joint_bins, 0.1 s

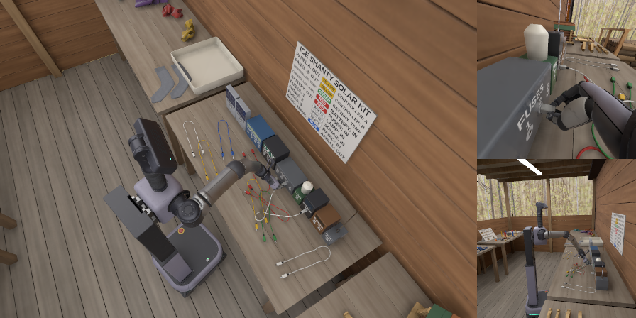R joints 94 -3 2 60 100 55 16, 610 -266 850, 63 -29 -73, -42 -91 0, 1, tips 10 30 103, 13 50 105, 6 38 53, -9 37 46. Torso joints 833. Base. Camera -96 -586 2340, 37 36 -86, 70 -71 1

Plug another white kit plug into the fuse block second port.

131 127 127 135 126 127 133 0 128 128 128 128 128 128 128 128 128 128 128 128 128 128 128 128
